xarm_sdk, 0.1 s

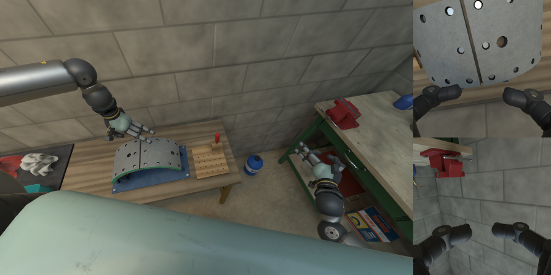R 501 -423 1086, 95 -26 -15, 26 97 -1, 21, tips 0 -20 129, 23 101 131, 0 18 131, -23 103 129. L 432 414 1094, 0 -1 -100, -11 99 -1, 45, tips 0 32 129, 23 -101 131, 0 -30 131, -23 -103 129. Base. Head 10 56. Camera 124 12 1648, 55 10 -83, 17 -98 0
right.set_servo_cartesian([501.0, -422.6, 1086.4, -174.4, 81.2, 170.6])
right.set_gripper_position(141)
right.move_thumb(0.0, -20.4, 129.3)
right.move_index(23.0, 100.9, 130.8)
right.move_middle(0.0, 18.3, 130.8)
right.move_ring(-23.0, 102.6, 128.9)
left.set_servo_cartesian([431.9, 414.2, 1094.3, -179.6, -0.1, -173.7])
left.set_gripper_position(301)
left.move_thumb(0.0, 32.0, 128.9)
left.move_index(23.0, -100.7, 131.0)
left.move_middle(0.0, -30.3, 130.8)
left.move_ring(-23.0, -102.8, 129.0)
base.move(0.0, 0.0, 0.0)
head.move(9.9, 56.0)

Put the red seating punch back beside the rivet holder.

right.set_servo_cartesian([500.7, -422.5, 1086.6, -174.3, 81.2, 170.7])
right.set_gripper_position(143)
right.move_thumb(0.0, -20.3, 129.3)
right.move_index(23.0, 102.7, 129.1)
right.move_middle(0.0, 17.9, 130.8)
left.set_servo_cartesian([425.3, 418.6, 1096.4, -179.6, 1.4, -173.7])
left.set_gripper_position(306)
left.move_thumb(0.0, 32.9, 129.4)
left.move_index(23.0, -102.5, 129.2)
left.move_middle(0.0, -31.7, 131.2)
left.move_ring(-23.0, -102.8, 129.1)
